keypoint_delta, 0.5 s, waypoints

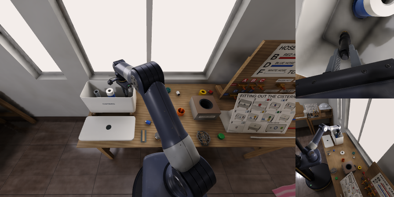R -163 616 562, 0 100 0, -74 0 67, 23. Base. Camera 802, 0 78 63, 100 0 0

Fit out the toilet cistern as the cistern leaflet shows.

R501501500458499499544499504 B500500500
